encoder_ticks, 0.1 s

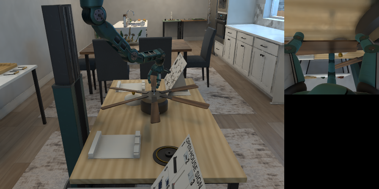R joints -42 36 54 25 -69 163, 387 384 139, -37 -3 -93, -45 -87 21, 104, tips 0 -87 150, 67 39 153, -14 8 155. Torso joints 781. Base. Camera 398 -1327 723, -5 93 -37, 100 4 -3
1566,2453,2664,2333,1267,3905,104,0,-87,150,67,39,153,-14,8,155,781,0,0,2048

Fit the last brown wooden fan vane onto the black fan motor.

1563,2453,2659,2327,1274,3905,89,0,-84,151,64,37,154,-3,2,149,781,0,0,2048
